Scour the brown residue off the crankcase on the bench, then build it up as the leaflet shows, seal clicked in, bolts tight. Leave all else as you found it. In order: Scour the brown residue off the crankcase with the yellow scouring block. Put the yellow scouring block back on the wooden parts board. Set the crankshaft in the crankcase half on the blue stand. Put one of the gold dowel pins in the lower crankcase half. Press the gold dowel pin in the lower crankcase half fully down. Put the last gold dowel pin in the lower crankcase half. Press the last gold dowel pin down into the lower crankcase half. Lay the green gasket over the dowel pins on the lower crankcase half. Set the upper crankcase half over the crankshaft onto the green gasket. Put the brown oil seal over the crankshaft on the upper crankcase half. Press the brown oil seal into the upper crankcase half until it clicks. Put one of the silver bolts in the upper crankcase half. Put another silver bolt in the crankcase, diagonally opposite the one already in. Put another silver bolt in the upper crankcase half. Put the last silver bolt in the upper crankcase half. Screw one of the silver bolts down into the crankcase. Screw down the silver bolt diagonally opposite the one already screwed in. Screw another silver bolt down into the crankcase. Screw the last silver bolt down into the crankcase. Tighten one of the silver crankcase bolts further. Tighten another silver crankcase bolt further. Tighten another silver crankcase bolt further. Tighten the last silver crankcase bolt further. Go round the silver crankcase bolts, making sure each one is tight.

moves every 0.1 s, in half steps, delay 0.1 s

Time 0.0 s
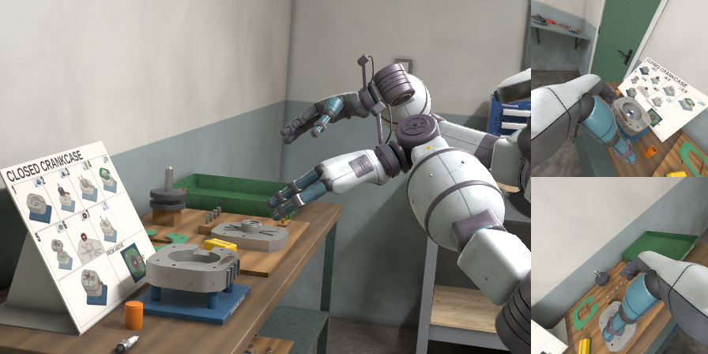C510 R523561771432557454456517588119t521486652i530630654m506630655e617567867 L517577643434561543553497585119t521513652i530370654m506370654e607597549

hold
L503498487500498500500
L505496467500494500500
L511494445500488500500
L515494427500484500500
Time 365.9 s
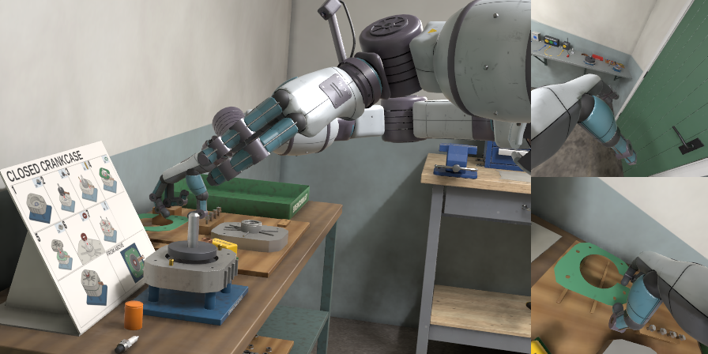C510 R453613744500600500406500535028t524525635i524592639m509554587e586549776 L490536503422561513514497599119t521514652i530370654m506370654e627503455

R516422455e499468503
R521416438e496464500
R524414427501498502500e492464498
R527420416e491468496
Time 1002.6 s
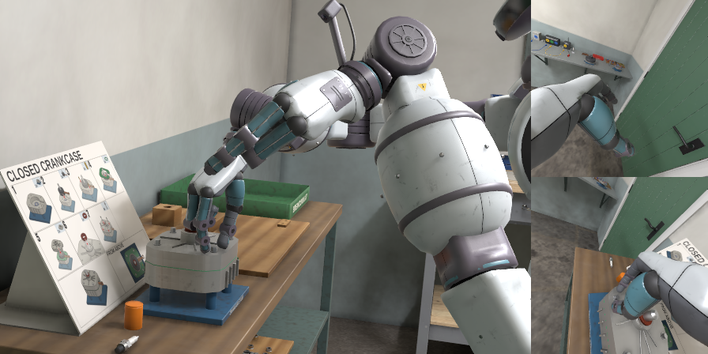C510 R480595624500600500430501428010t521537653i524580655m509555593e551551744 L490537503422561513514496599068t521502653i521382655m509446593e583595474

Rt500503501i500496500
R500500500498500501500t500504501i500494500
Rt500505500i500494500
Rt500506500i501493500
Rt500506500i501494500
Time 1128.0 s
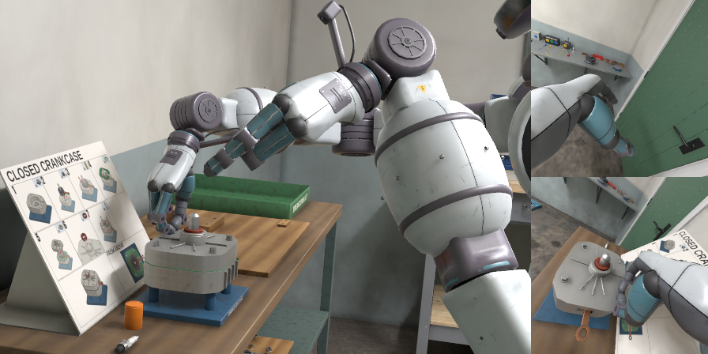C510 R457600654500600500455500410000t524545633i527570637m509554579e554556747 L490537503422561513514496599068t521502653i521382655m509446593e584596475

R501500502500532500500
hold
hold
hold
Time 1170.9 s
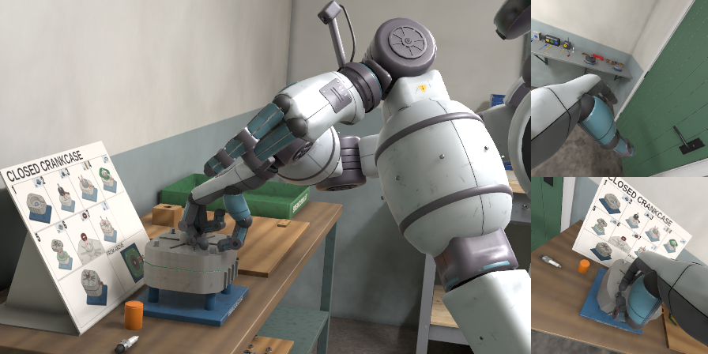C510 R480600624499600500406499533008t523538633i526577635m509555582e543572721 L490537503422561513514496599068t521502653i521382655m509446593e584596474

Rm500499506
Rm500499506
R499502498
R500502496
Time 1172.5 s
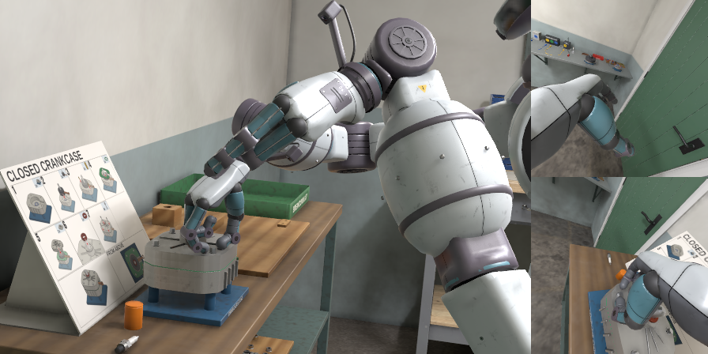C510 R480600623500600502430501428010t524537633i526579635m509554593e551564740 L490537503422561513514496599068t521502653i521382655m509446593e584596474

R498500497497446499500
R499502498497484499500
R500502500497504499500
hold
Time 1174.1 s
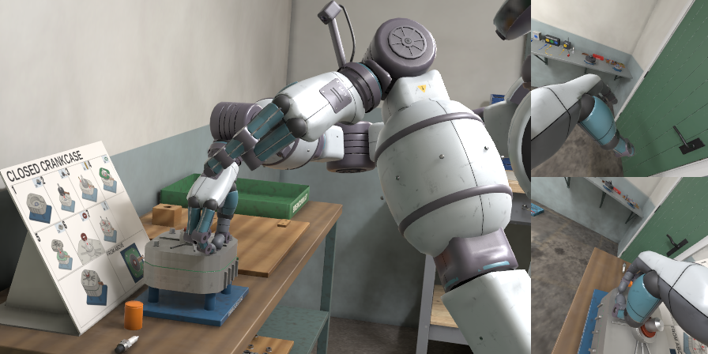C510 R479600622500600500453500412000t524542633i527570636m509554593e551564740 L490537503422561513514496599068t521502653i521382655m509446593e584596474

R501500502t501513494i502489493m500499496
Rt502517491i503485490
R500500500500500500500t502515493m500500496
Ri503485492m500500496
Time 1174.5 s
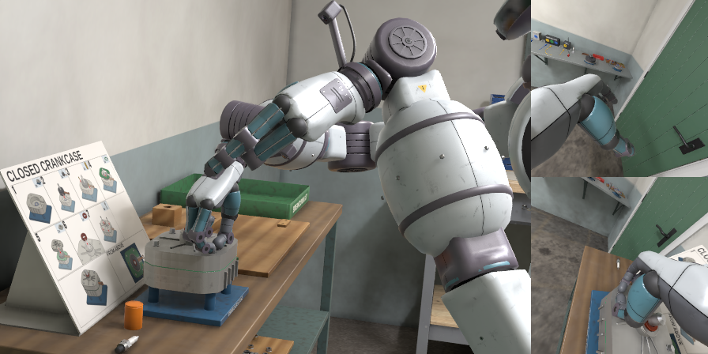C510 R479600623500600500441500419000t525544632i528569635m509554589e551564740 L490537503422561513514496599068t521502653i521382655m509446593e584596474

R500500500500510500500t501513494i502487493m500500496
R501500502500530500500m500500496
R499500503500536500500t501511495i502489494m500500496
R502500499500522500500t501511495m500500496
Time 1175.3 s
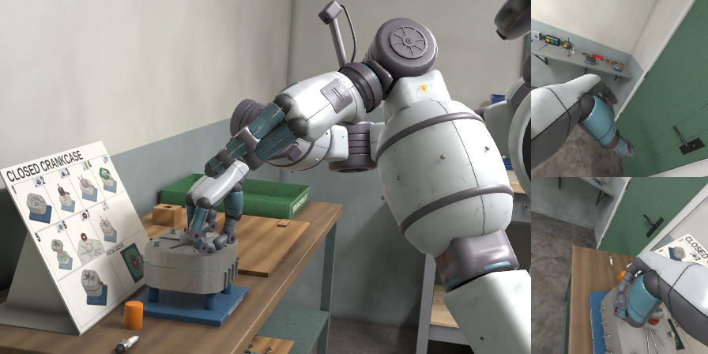C510 R480600622500600500427500431000t522544633i528569636m509554580e551564740 L490537503422561513514496599068t521502653i521382655m509446593e584596474

R499502503500520500500e500494500
R499502503500536500500
R497502504500530500500
hold
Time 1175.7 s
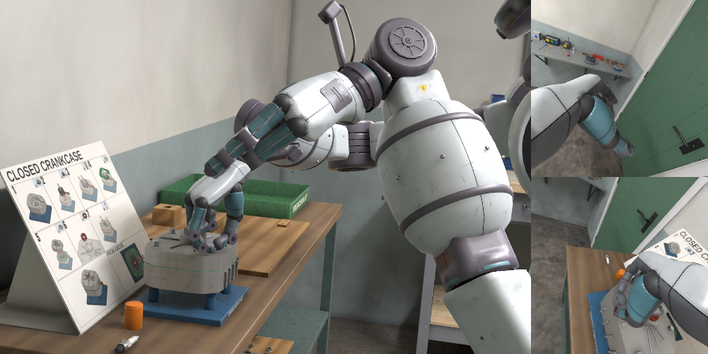C510 R480600623500600500420500441000t523544633i529568636m509556579e551564740 L490537503421561513514496599068t521502653i521382655m509446593e584596474

hold
hold
R500504504502522499500
R500504504502538499500
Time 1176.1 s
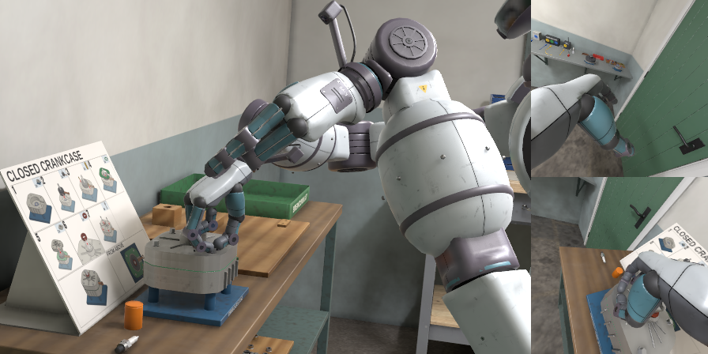C510 R480600623500600500416500445000t523544633i529568636m509556579e551564740 L490537503422561513514496599068t521502653i521382655m509446593e584596474

R500504504500532500500
R500504504500514500500
Rt506517492
hold
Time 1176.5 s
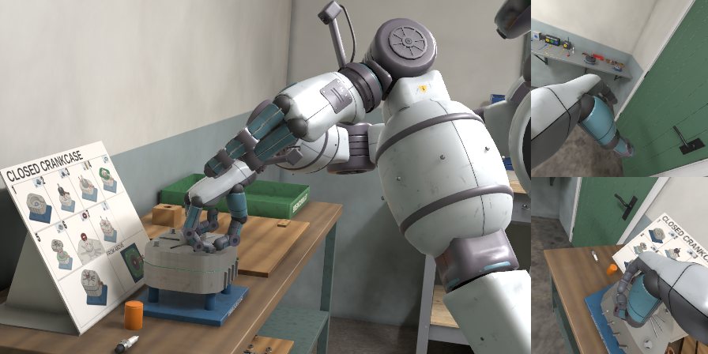C510 R480600623500600500408500462000t523544633i529569636m509556579e550565738 L490537503422561513514496599068t521502653i521382655m509446593e584596474

hold
R500504504502520499500
R500504504502538499500e488500482
R500504504500532500500
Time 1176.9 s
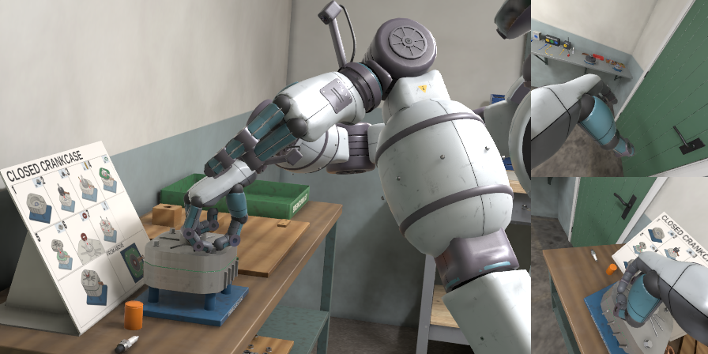C510 R480600623500600500406500466000t523544633i529569636m509556579e549565737 L490537503422561513514496599068t521502653i521382655m509446593e584596474

R499504503500516500500
hold
hold
hold
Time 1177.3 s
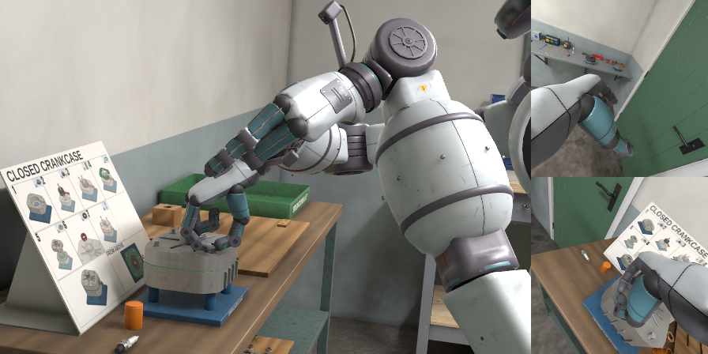C510 R480600623500600500402500480000t523544633i529569636m509556579e548565735 L490537503422561513514496599068t521502653i521382655m509446593e584596474

R500504504502520499500
R502504503502538499500
R502506503500532500500
R501506502500514500500
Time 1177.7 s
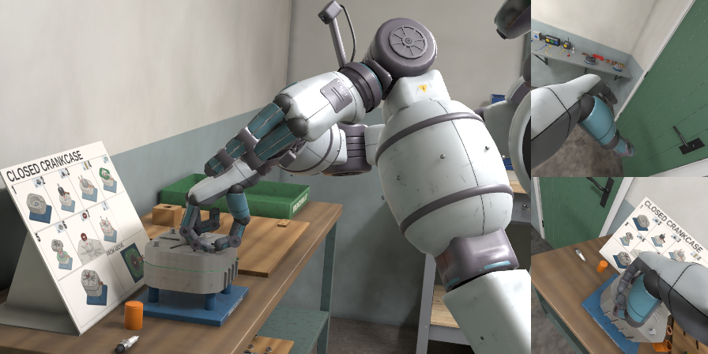C510 R480600623500600500400500492000t524544633i529569636m509556579e547566732 L490537503422561513514496599068t521502653i521382655m509446593e584596474

R501506502
hold
Rt506517491i502484490
R500500500500500500500
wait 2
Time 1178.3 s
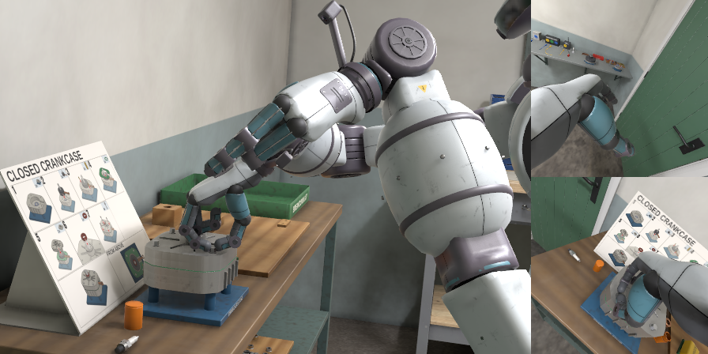C510 R480600624500600500400500498000t524544633i528569636m509556579e546566731 L490537503422561513514496599068t521502653i521382655m509446593e584596474

hold
Rt504511495i501490494
Rt500502499i500498499
Rt500499500i500501500
hold
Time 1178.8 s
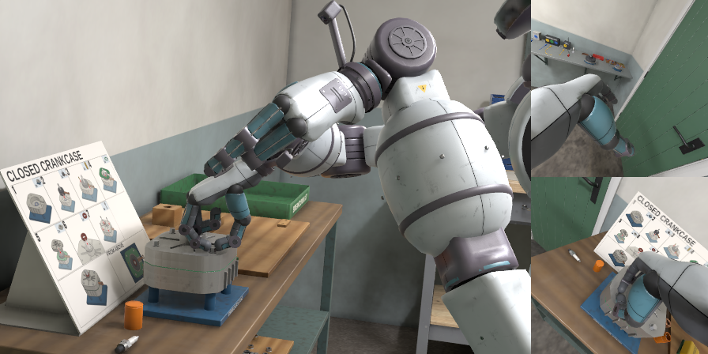C510 R480600624500600500400500498000t524544633i527569636m509556579e546566731 L490537503422561513514496599068t521502653i521382655m509446593e584596474

R500502500t500498500i500502500
hold
Rt500495500i500505500
Rt500492500i499509500m500499506
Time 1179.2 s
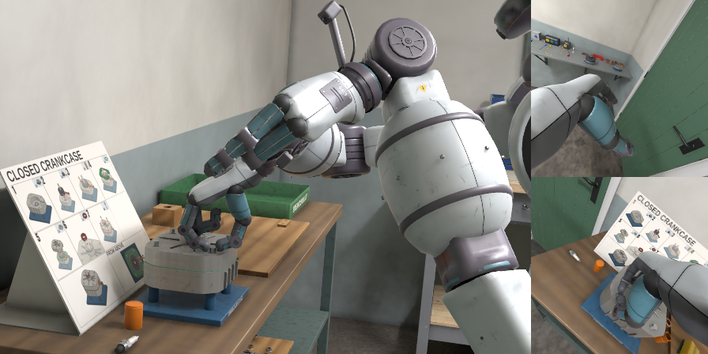C510 R480600624500600500400500498001t523542633i528571636m509556579e546566731 L490537503422561513514496599068t521502653i521382655m509446593e584596474

Rt501494500m500500507
Rt501498500m500500507
Ri499501500m500500507
Rm500499506
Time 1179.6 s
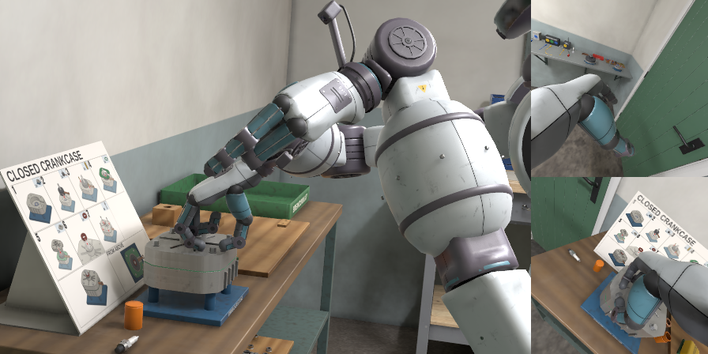C510 R480600624500600500400500498011t524536633i527579636m509556586e546566731 L490537503422561513514496599068t521502653i521382655m509446593e584596474

Rt500501500m500499506
R500502500
R502502499502500499500
hold
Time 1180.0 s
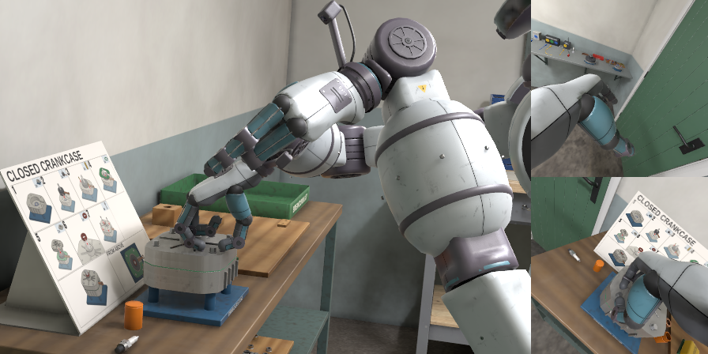C510 R480600624500600500400500498009t524537633i526579636m509554593e546566731 L490537503422561513514496599068t521502653i521382655m509446593e584596474

hold
hold
R500480500
R498458501
R496436500
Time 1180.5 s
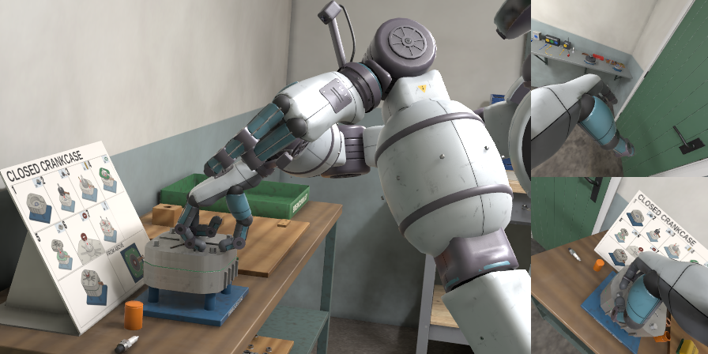C510 R480599624500600500400500498009t524537633i526579636m509554593e546566731 L490537503422561513514496599068t521502653i521382655m509446593e584596474

R488430502500502500500e485458494
R459436509500508500500e483454489
R431456516500516500500
R412480519499520498500
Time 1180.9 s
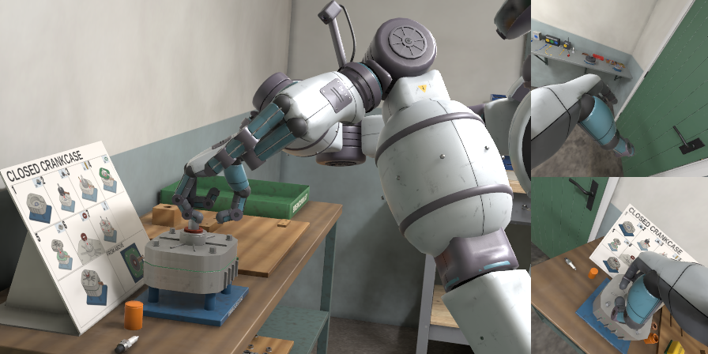C510 R476586624500600500400500500009t524537633i526579636m509554593e543558730 L490537503422561513514496599068t521502653i521382655m509446593e584596474

R408496519500520500500
R420508517501518502500
R441518512501514502500e491498480
R463532507e496506489
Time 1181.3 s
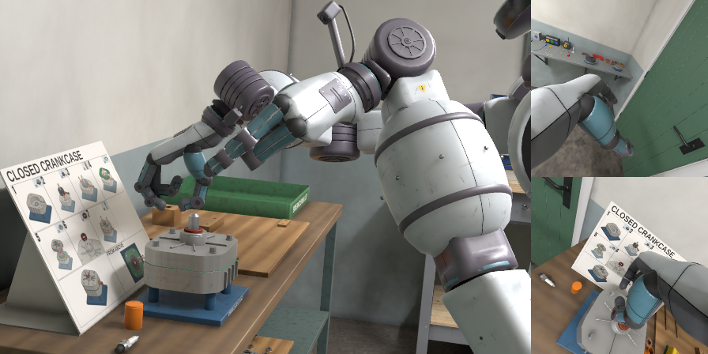C510 R459584628501600500401501514009t524537633i526579636m509554593e539556723 L490538503422561513513496599068t521502653i521382655m509446593e584596474

R478540505499504503500
R490550503
R497546502
R500542500
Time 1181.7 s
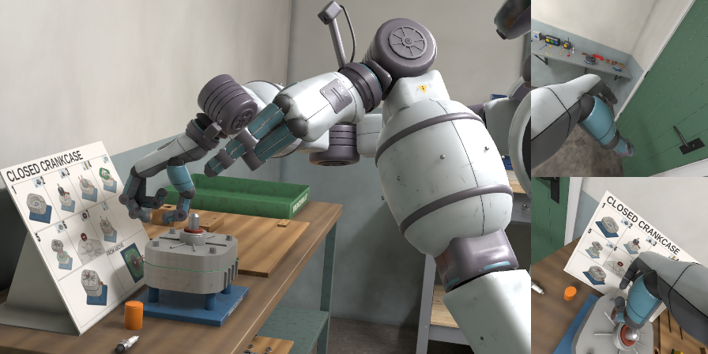C510 R454591629501600499402501518009t524537633i526579636m509554593e539559722 L490537503422561513514496599068t521502653i521382655m509446593e584596474

R500534500
R500520500
hold
hold
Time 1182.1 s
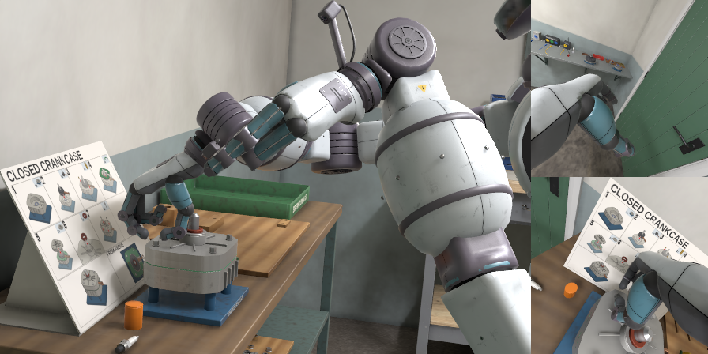C510 R453598629500600500402500518009t524537633i526579636m509554593e540563722 L490537503422561513514496599068t521502653i521382655m509446593e584596474

hold
R500504500
R500508500
R502510499502498499500
R502510499
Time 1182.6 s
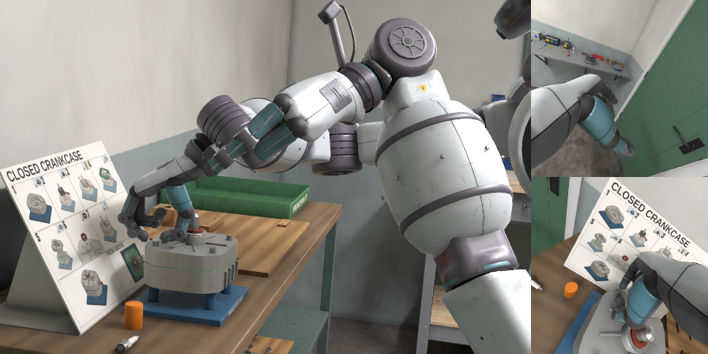C510 R454599629500600500402500518009t524537633i526579636m509554593e540563722 L490537503422561513514496599068t521502653i521382655m509446593e584596474

hold
hold
hold
hold
R498498501499502503500
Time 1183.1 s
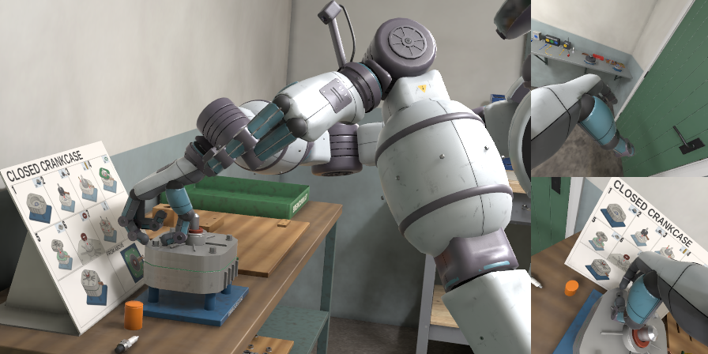C510 R454600629500600500401500517009t524537633i526579636m509554593e540564722 L490537503422561513514496599068t521502653i521382655m509446593e584596474

Re500492504
hold
hold
hold
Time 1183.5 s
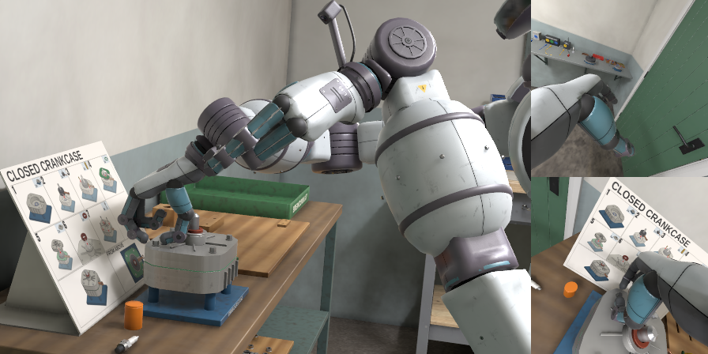C510 R453600629499600500402499518009t524537633i526579636m509554593e540563722 L490537503422561513514496599068t521502653i521382655m509446593e584596474

R500500500
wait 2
Rt500503500i501496500
R502502499501500497500t500504500i501494500
hold
R500500500500502500500t499503500i500494500
R500500500500502500500t499503500i500495500
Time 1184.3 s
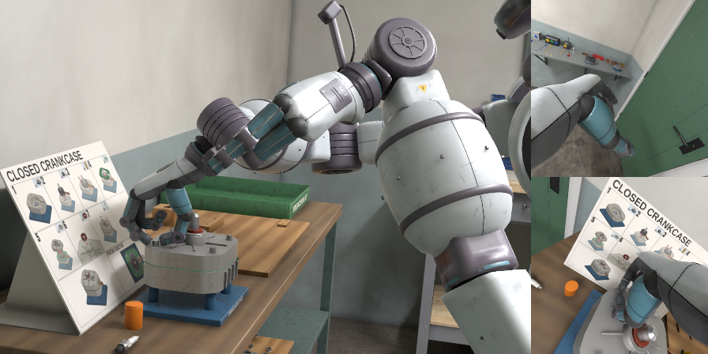C510 R454600629500600500402500518003t524541633i527574636m509554593e540563722 L490537503422561513514496599068t521502653i521382655m509446593e584596474

R500500500500506500500t500503500i501495500
R500500500500522500500t500504500i500497500
R503500501500536500500t501505497i501494496m500500499
R502500499500530500500t502511494i502489493m500499496
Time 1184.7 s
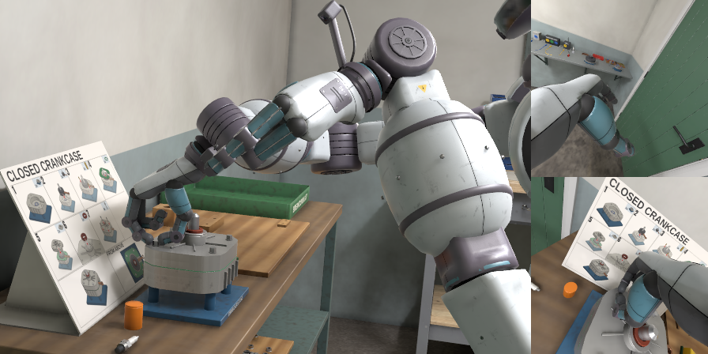C510 R454600629500600500403500524000t524543634i527570636m509554593e540563720 L490537503422561513514496599068t521502653i521382655m509446593e584596474

Rt503516490i504484489
Rt502515492m500500496
Rt503516492i504483490m500500496
Rm500500496
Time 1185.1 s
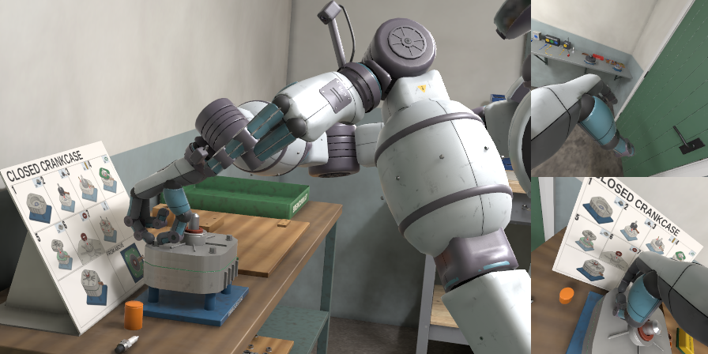C510 R454600629500600500407500537000t524544632i527569635m509554589e539564717 L490537503422561513514496599068t521502653i521382655m509446593e584596474

R500500500502512499500m500500496
R500500500502530499500m500500496
R500500500500536500500e488500466
Rm500500496
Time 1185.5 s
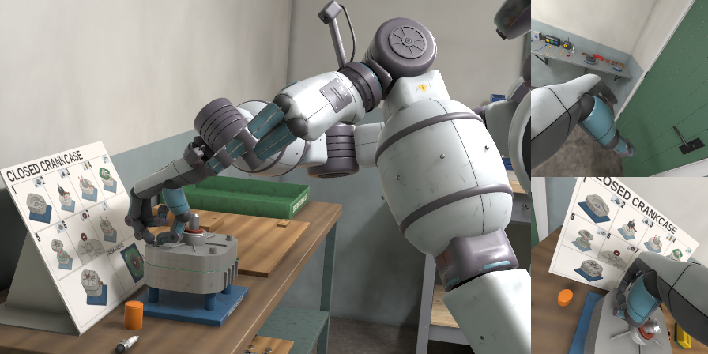C510 R454600629500600500411500545000t524544633i527569636m509554584e537564714 L490537503422561513514496599068t521502653i521382655m509446593e584596474

hold
R500502500
Ri504483489m500501498
hold
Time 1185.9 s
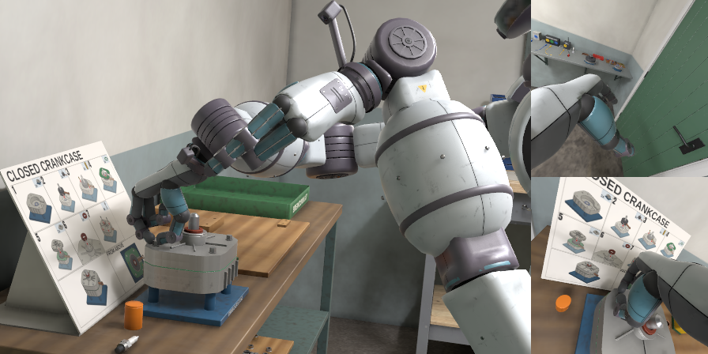C510 R454600629500600500415500553000t523544633i527569636m509554580e537564712 L490537503422561513514496599068t521502653i521382655m509446593e584596475

hold
R500502500502522499500e489474483
R502502499502540499500e480454472
R502502499500532500500
R500502500500514500500
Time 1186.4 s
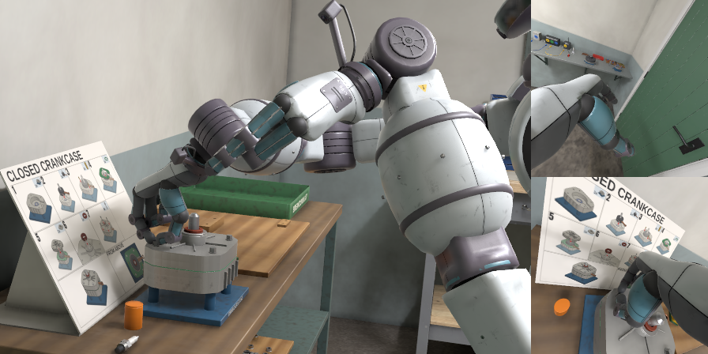C510 R454600629500600500423500564000t523544633i527569636m509555579e535559709 L490537503422561513514496599068t521502653i521382655m509446593e584596474

hold
hold
hold
R499502498500520500500e490472483
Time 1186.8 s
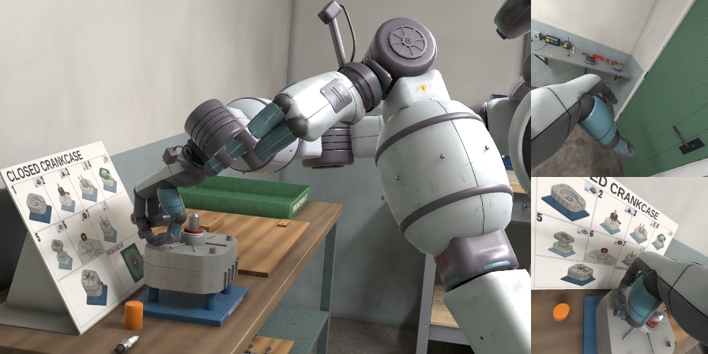C510 R454600629500600500427500568000t523544633i527569636m509555579e534558708 L490537503422561513514496599068t521502653i521382655m509446593e584596474

R501502497500538500500e483454469
R501502497502532499500
hold
hold
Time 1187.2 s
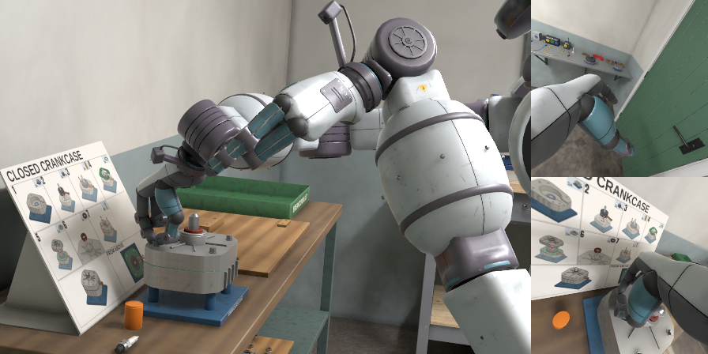C510 R454600629500600500440500580000t522544633i527569636m509555579e532552704 L490538503422561513514496599068t521502653i521382655m509446593e584596474

hold
R500502500500502500500
hold
hold
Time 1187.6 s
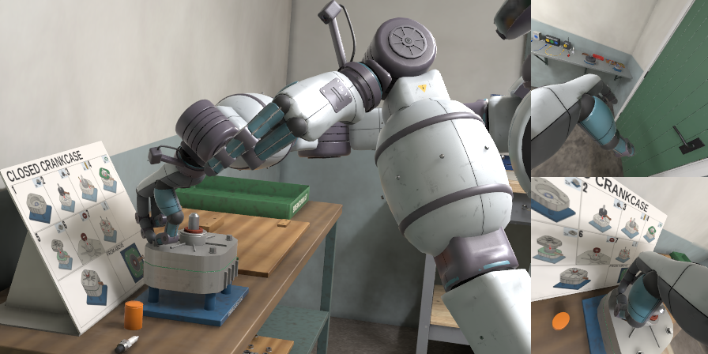C510 R454600629500600501441500580000t522544633i527569636m509555579e532552704 L490537503422561513514496599068t521502653i521382655m509446593e584596474

R499504498500520500500e493476483
R501504497500536500500e489460467
R499504498500532500500
R499504498t507517491m500501500e495486487
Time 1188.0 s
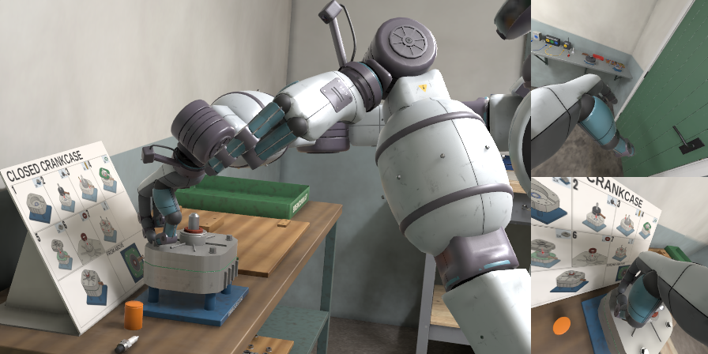C510 R455600629500600500451500587000t521544633i527569636m509555579e530548701 L490537503422561513514496599068t521502653i521382655m509446593e584596474

Re498496497
hold
hold
R499504498502520499500e495484478
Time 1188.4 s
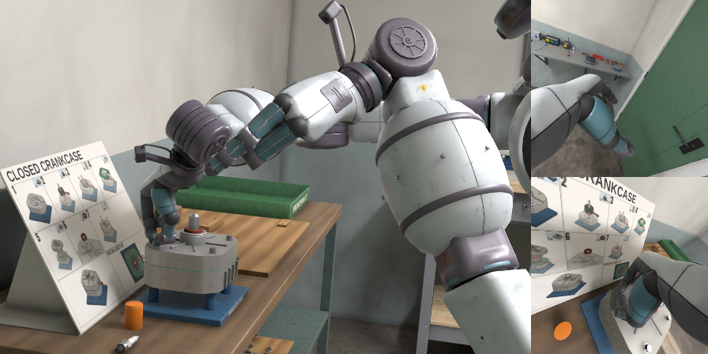C510 R455599629500600500457500590000t521544633i527568636m509556579e530546699 L490537503421561513514496599068t521502653i521382655m509446593e584596474

R499504498502538499500e490468462
R498504497500532500500
hold
hold
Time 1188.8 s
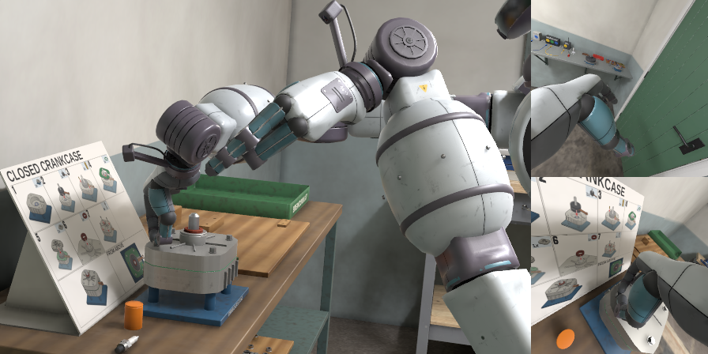C510 R455599629500600500473500596000t521544633i527568635m509556579e529542695 L490537503422561513514496599068t521502653i521382655m509446593e584596474

hold
hold
R497502499
hold
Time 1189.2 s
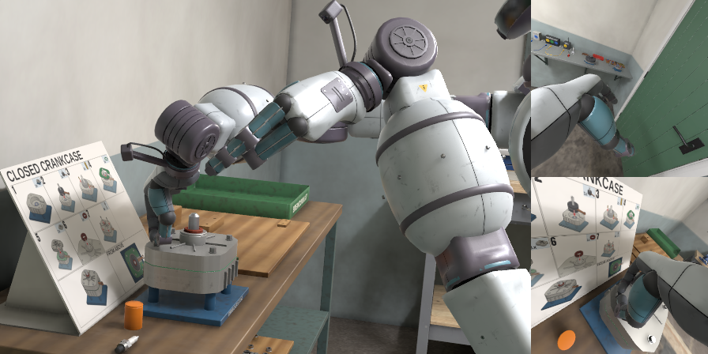C510 R455599629500600500474500597000t521544633i527568635m509556579e529542695 L490537503421561513514496599068t521502653i521382655m509446593e584596474

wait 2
Rt505511495i502490495
Rt501502499i500498499
R497502499t500499500i500501500
hold
Rt500499500i500502500
Rt501498500
Rt500495500i499505500
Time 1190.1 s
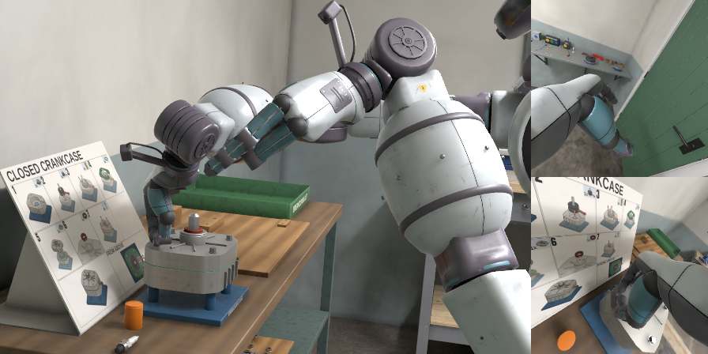C510 R455599629500600500474500596000t521543633i527569635m509556579e529542695 L490537503422561513514496599068t521502653i521382655m509446593e584596474

Rt502491500i499510500m500499506
Rt502493500m500500507
Rt502497500m500500507
Rt501502500m500500507
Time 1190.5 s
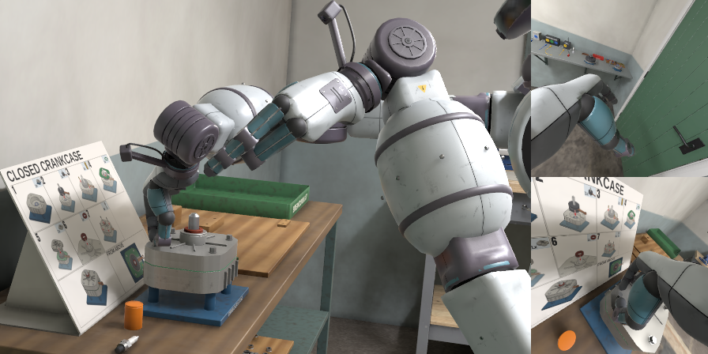C510 R455600629500600500474500596011t522535633i526578635m509555583e529542695 L490537503422561513514496599068t521502653i521382655m509446593e584596474

R499500498m500499506e498490497
Rt501502500m500499506e497484495
R497500499
hold
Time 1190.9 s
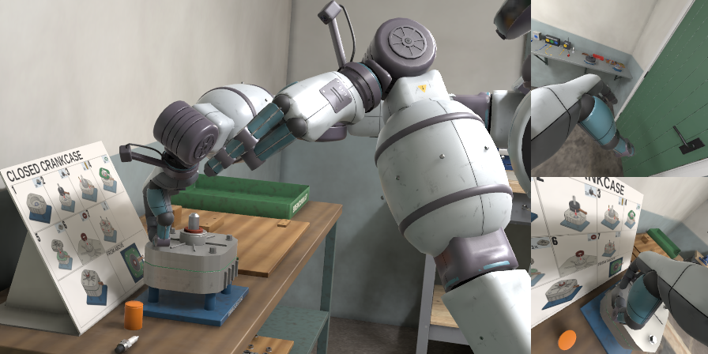C510 R455600629500600500474500596010t524537633i526580635m509555591e529541694 L490537503422561513514496599068t521502653i521382655m509446593e584596474

hold
hold
R500478500e499468498
R500452500e499436498
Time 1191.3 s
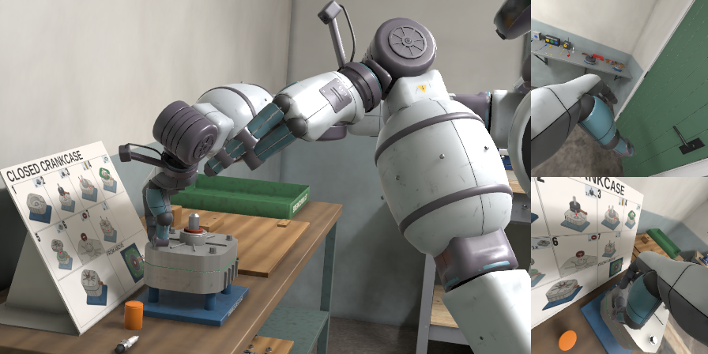C510 R454600629500600500474500596010t524537633i526580635m509554593e529541694 L490537503422561513514496599068t521502653i521382655m509446593e584596474

R501426506500500500500e502406503
R504426511499496498500e506406510
R502444512500482500500e510424522
R501472511500468500500
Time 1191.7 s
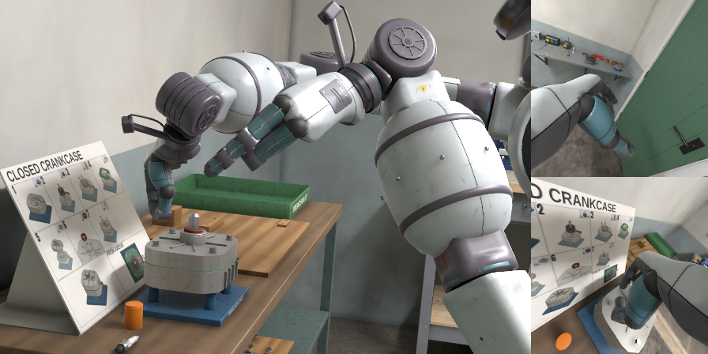C510 R455586630500600500471500596010t524537633i526580635m509554593e529525695 L490538503422561513514496599068t521502653i521382655m509446593e584596474

R501492511499462498500
R500496512499460498500
R499494510500460500500
R502494508500460500500e516488549
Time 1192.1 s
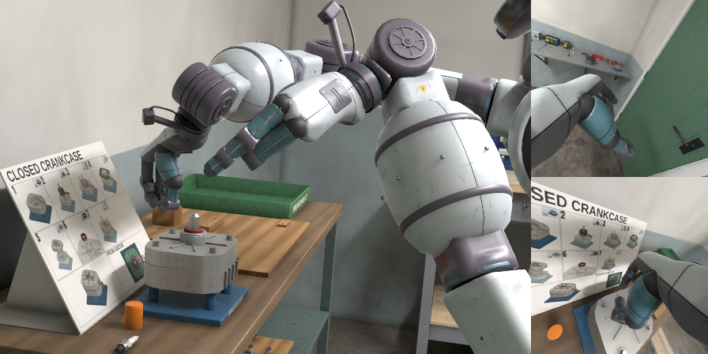C510 R455584632500600500447500585010t524537633i526580635m509554593e531519703 L490537503422561513514496599068t521502653i521382655m509446593e584596475

R503496510498460501500e518490552
R501498511498460501500e518488549
R500496512498460501500
R502500512499460498500
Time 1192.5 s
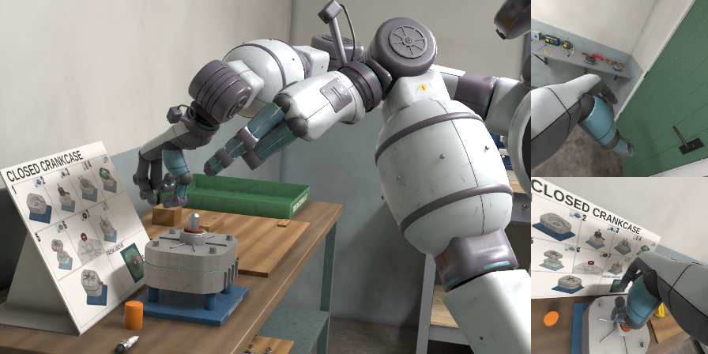C510 R455583634500600501425499567010t524537633i526580635m509554593e535517712 L490537503421560513514496599068t521502653i521382655m509446593e584596474

R502502512497460499500
R502500512498460501500
R502500515498460501500
R502500512498460501500e523502549
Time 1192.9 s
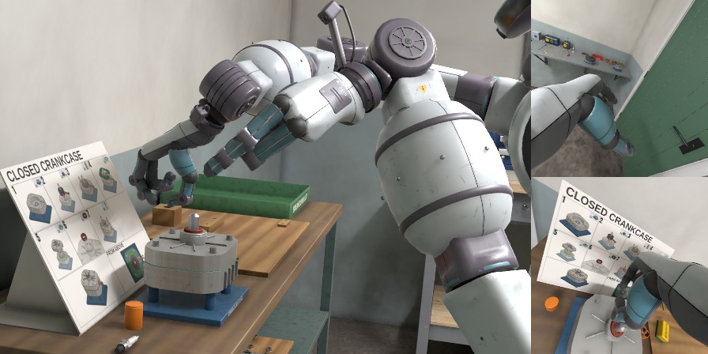C510 R456583637500600501410500543010t524537633i526580635m509554593e539517722 L490537503422561513514496599068t521502653i521382655m509446593e584596475

R502500512497460499500e525502548
R502502512499460498500e522508543
R499492514498460501500e524506544
R503504514500460500500e523510542
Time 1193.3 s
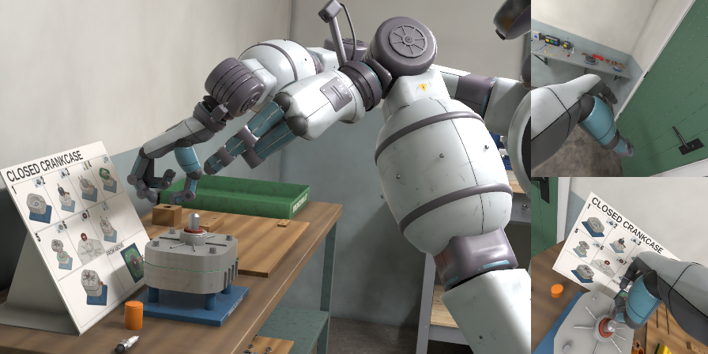C510 R456583639500600501401500516010t524537633i526580635m509554593e543517732 L490537503421561513514496599068t521502653i521382655m509446593e584596474

R501496513498460501500
R502502515497462499500
R501502513497460499500
R501500513499460498500
